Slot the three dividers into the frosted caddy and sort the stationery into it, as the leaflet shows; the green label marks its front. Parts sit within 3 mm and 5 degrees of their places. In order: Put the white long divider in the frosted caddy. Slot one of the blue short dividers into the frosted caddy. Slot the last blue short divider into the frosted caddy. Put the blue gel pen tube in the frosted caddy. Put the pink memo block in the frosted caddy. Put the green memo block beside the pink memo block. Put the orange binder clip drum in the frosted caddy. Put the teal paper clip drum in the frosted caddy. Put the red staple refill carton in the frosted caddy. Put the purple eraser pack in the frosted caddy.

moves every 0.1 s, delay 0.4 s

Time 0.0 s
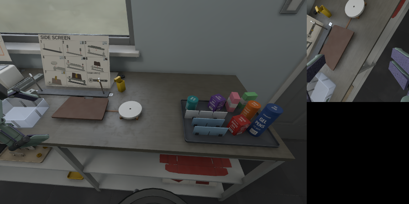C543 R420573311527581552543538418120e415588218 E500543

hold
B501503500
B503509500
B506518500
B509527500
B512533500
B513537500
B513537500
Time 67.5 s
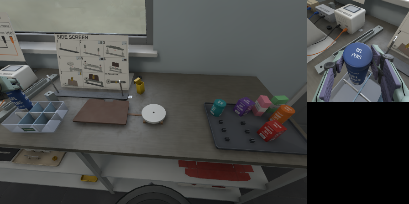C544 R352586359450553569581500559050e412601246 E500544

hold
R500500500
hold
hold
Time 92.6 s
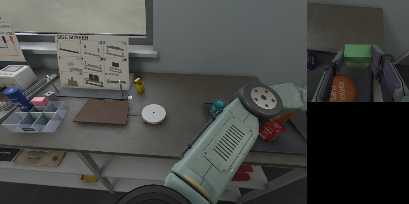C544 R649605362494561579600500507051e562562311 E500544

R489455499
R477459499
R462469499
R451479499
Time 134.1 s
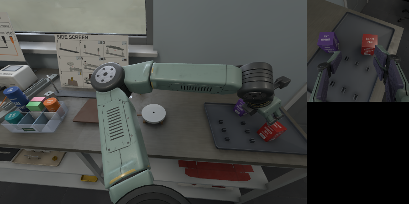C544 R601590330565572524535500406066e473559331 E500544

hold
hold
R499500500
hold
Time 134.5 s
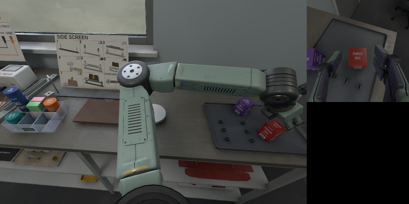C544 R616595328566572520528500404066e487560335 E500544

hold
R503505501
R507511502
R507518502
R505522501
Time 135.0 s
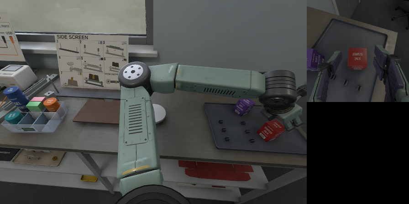C544 R616595328567572520529500404066e487561335 E500544

R502519501
R500513500
R499506500
hold
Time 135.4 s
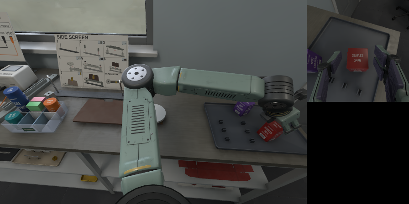C544 R618602329567572520529500404066e489564336 E500544

hold
R500500500500500500471
hold
hold
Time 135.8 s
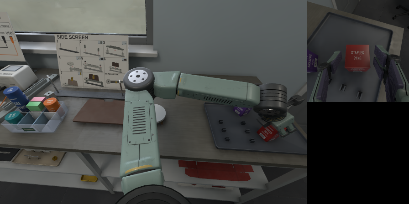C544 R618606329567572520529500404066e489566336 E500544

hold
hold
hold
hold
hold
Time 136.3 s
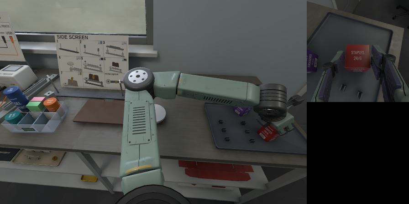C544 R618606329567572520529500404051e489566336 E500544

R500494500
R500485500
R500471500
R499461500
R491457500
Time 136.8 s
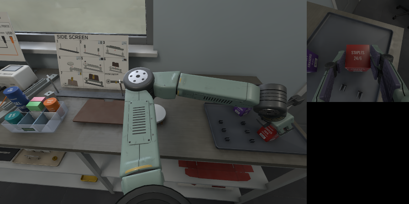C544 R618606329567572520529500404049e489566336 E500544

R480458501500498500500
R465467502500496500500
R454479503500494500500
R447488503500493500500
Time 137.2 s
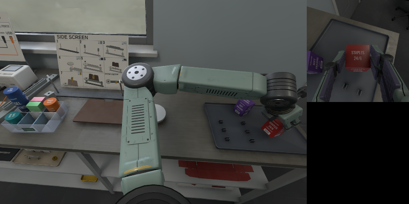C544 R618595329567572520528500404049e489561335 E500544

R445493503499492500500
R444496503499491500500
R443498503500491500500
R443498503500492501500
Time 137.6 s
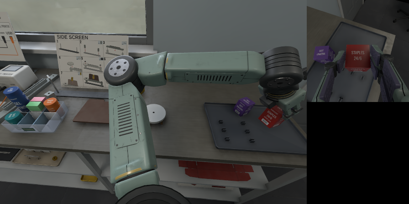C544 R602580330565572525535500406049e472554330 E500544

R443498502500492501500
R444498503500491501500
R444498503500491500500
R443498503499491500500
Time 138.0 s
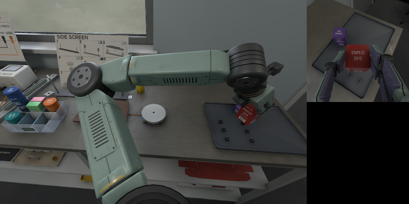C544 R582579331563571531545500411049e456556323 E500544

R443498503499491500500
R443498503500491501500
R444498503500491501500e469526458
R443498503500491500500
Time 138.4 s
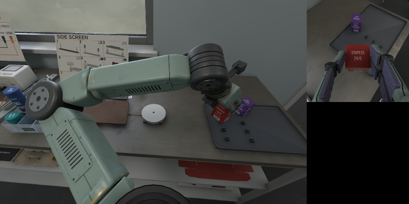C544 R558577332558571539555500417049e436561309 E500544

R443498503500491500500
R444498503499491501500
R443497503499491501500
R443497503500491500500
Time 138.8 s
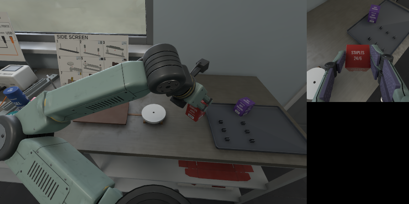C544 R531576333552572547567500425049e418575286 E500544

R444498503500491500500
R444498504500491500500
R444498503500491500500
R442497503500491500500
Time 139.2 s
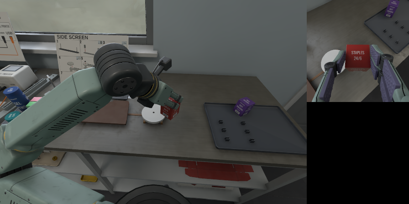C544 R507575334546572552575500434049e412584268 E500544

R442497503500491501500
R443498503500491501500
R443498503500491500500
R442497503500491500500
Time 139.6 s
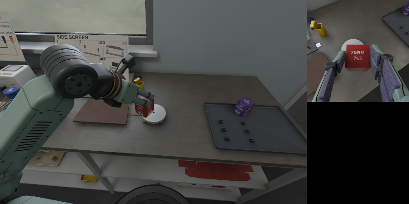C544 R487574335540572557582500443049e411591257 E500544

R443497503500491500500
R444497503500491501500
R443498502500490501500
R443498503500490500500
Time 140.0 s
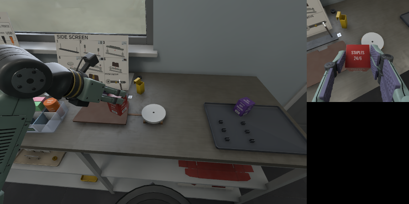C544 R460573336532572562589500454049e411597244 E500544

R444498503500491500500
R444497503500491501500
R443497503500491501500
R444497502500491501500
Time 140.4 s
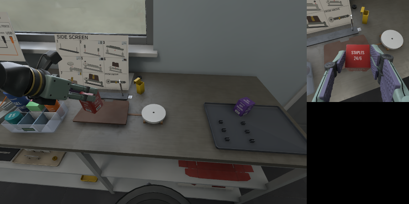C544 R436572337523572566594500466049e412597239 E500544

R443498503500491501500
R443498503501490501500
R444500503501491500500
R444503502500491500500
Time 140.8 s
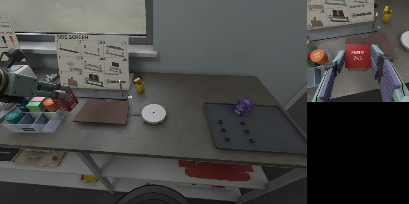C544 R416571338516572568597500477049e412595237 E500544

R445507503500492501500
R450514503500493501500
R458521503500495501500e500505507
R474522502e501511505
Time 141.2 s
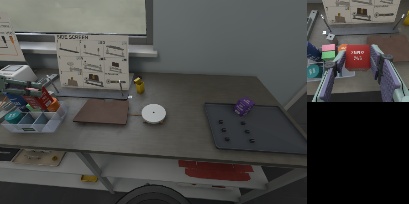C544 R389570338507572569600499490049e411590238 E500544

R488519501
R497511501
R499504501500499500500
hold
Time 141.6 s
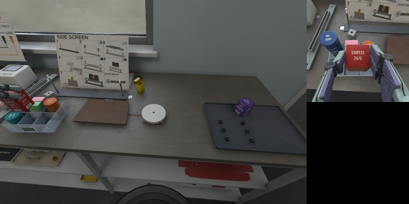C544 R369577339501572569600500498049e411591241 E500544

R501499500
R501500500
R500504499
R500510499501500500500
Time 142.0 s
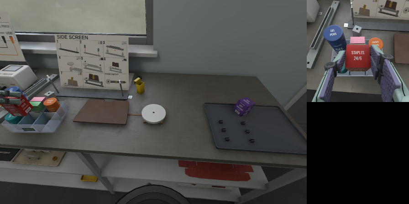C544 R367581339500572569600500500049e411593241 E500544

R500517499
R500523500
R500526500
R501527500
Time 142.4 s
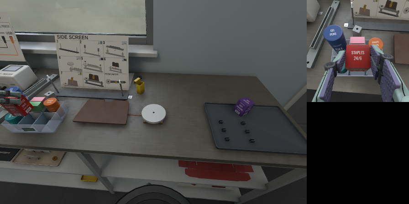C544 R368582339500572569600500500049e411593240 E500544

R500527500
R500527500
R500523500
R500519500
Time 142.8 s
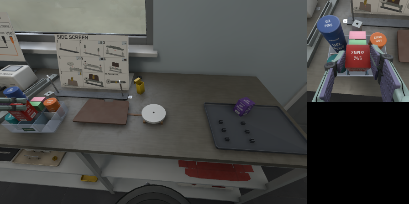C544 R368592339500571570600500500049e413602238 E500544

R500513500
R500508499
hold
hold
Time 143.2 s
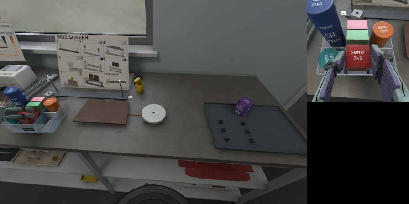C544 R368603339500571570600500500049e415608237 E500544

R500500500
hold
hold
hold
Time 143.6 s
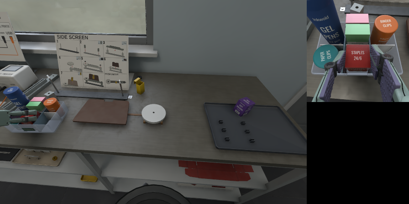C544 R368606339500571570600500500049e416609236 E500544

R500499499
hold
hold
R500500500
hold
hold
R500500500500500500510
R500500500500500500503
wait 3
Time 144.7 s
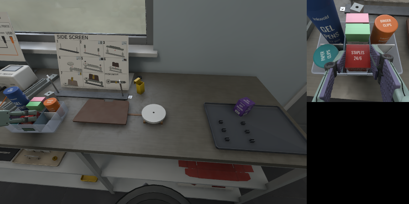C544 R368606339500571570600500500049e416609236 E500544

hold
R500493500
R501484500
R507476501
R515474502500500500514
R531480506
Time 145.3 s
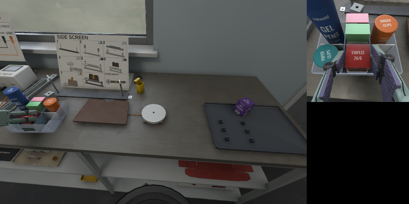C544 R368605339500571570600500500052e415609236 E500544

R546486509500499500500
R554493513500498500500
R555496515501498500500
R554499516502498500500e504514506
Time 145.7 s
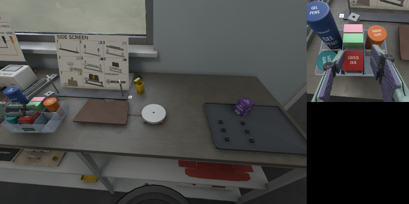C544 R374595340500571570600500500057e414605236 E500544

R555500517502497499500
R555499517503497499500
R556499517503498500500
R555499515504498500500
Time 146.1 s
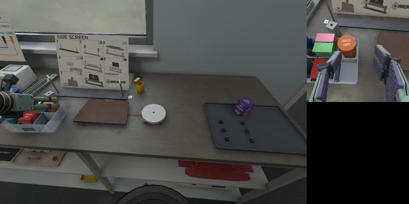C544 R397593346497570571600501503066e415609236 E500544

R556499515504498500500
R556499515504498500500
R555499514504498500500
R556499513504497500500
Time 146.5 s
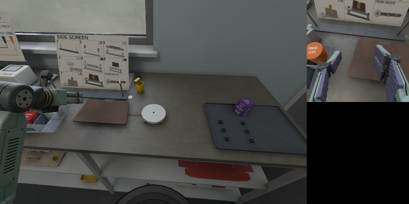C544 R421593353494567574600501508066e416612241 E500544

R556498512504497500500
R556498511504498500500
R557499510503498500500
R557499509503497500500
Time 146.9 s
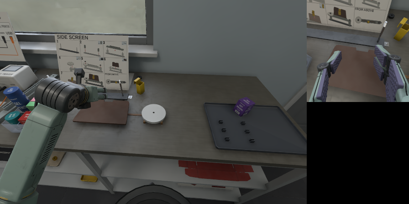C544 R444592359490563577599500512066e416611251 E500544

R556499508502497500500
R556499507501498500500e507462550
R557499506501498500500e509440548
R557499505500497500500e515429549
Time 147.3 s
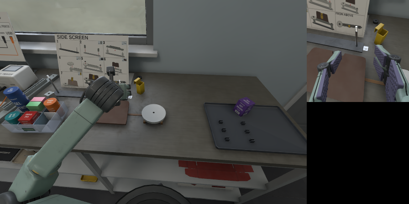C544 R468592364487559580599500517066e416606269 E500544

R557499504499497500500e525425549
R558499503498498500500e535427547
R557499501498498499500e544434542
R557499500497497498500e551444539
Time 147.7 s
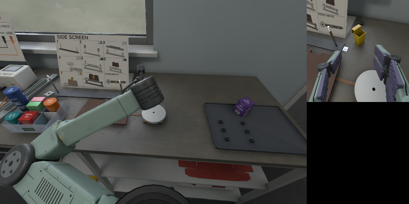C544 R492591366483557580598500521066e421584291 E500544

R557499499497497498500e557457537
R558499498496498499500e558474536
R559499498496498499500
R558499497496498499500
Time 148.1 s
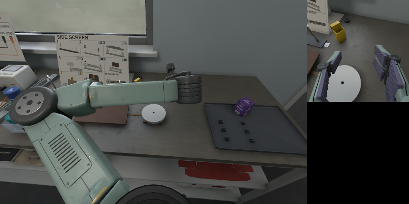C544 R516591367480560578597500525066e439556310 E500544

R556499496496498498500
R557500495496498498500
R557500494496497498500
R556500493497497499500
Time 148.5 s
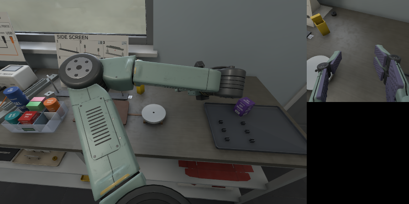C544 R541590366477564573596501529066e464548324 E500544

R558499493497498499500e560489502
R557499493497498499500e558488497
R557498493498498498500
R557500493498498498500
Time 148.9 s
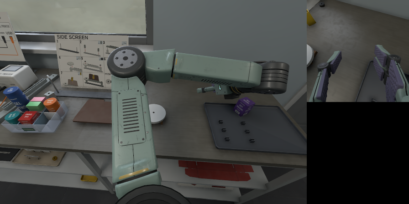C544 R565590364475569569594500533066e490548332 E500544

R557502493499498499500
R555505494
R548510497500500499500
R533513500500500499500
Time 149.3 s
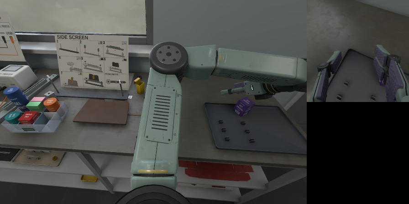C544 R589590361474572565593501537066e515546330 E500544

R520514501
R507510502
hold
hold
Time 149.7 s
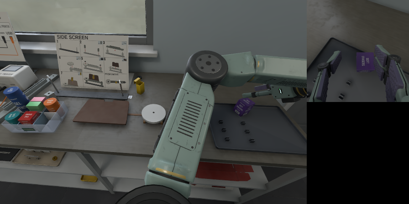C544 R609593359472572563592501539066e536550325 E500544

hold
R498505504
R497510508
R497518508
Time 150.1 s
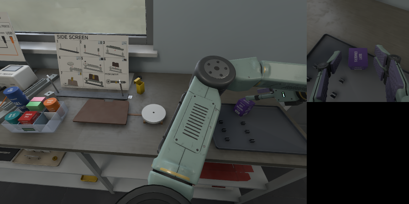C544 R611596360473572564592500539066e537552325 E500544

R499522505
R499520502
R500512501
R500506500
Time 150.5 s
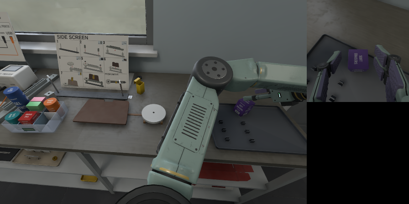C544 R610600362473572564592500539066e536553326 E500544

hold
hold
R500500500500500500471
hold
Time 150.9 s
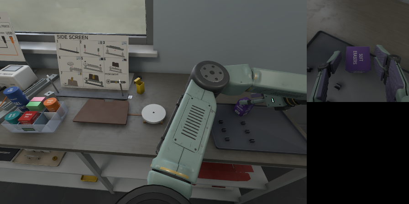C544 R610606363473572564592500539066e536556327 E500544

hold
hold
hold
hold
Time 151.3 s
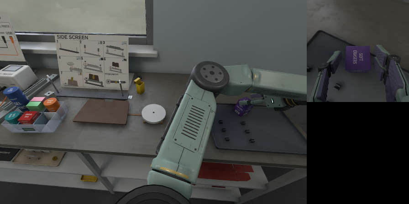C544 R610606363473572564592500539061e536556327 E500544

hold
hold
R500493500
R499484500
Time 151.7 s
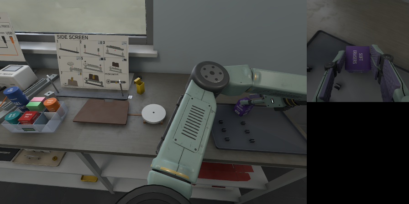C544 R610606363473572564592500539049e536556327 E500544

R495470500
R489461499
R476458498500498500500
R463463497500496500500
R453472496500494500500
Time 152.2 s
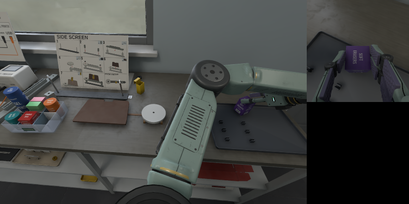C544 R610603363473572564592500539049e536555327 E500544

R448478495500493501500
R445484495500491501500
R442488496500490501500e456483499
R442492495500490500500e455481495
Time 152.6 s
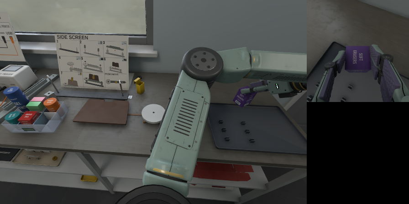C544 R600587362472572563591500541049e527546327 E500544

R443494495500490500500e455482492
R443496495499490501500e455486491
R442497495499490501500e455488489
R442497495499490501500e454490487
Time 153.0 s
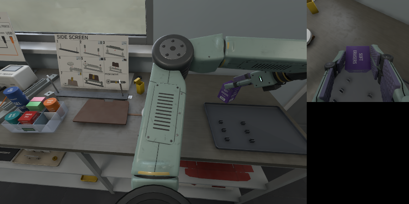C544 R575579360464572560586499552049e504537327 E500544

R441497495500490500500e454492485
R441497495500490500500e454493482
R441497494500490501500
R443497494499490501500
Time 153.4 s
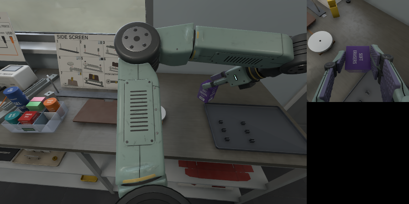C544 R554578358458572555579500561049e489532324 E500544

R442497495499490500500
R441497495499490500500
R442497495500490501500
R442496494500490501500
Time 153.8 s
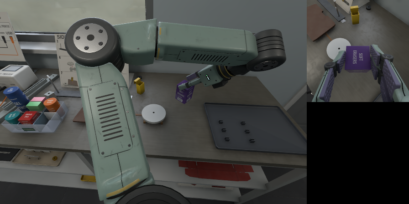C544 R527576355450572549569499572049e465529314 E500544

R442496495500491500500
R444497495500491500500
R444497495500491501500
R443497495500490501500
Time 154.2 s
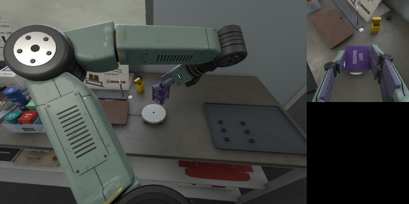C544 R505575353445572542560500580049e452530306 E500544

R443496494500490500500
R443496494500491500500
R443496495500491501500
R444497495500491501500
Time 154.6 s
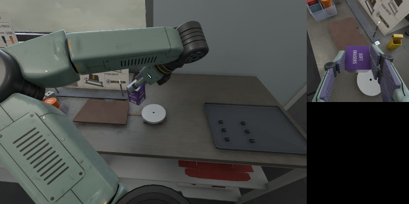C544 R481574351440572534549500587049e436533292 E500544

R443497495500491501500e483514472
R443496494500491500500e485515474
R445497495500491500500
R443497495500491501500
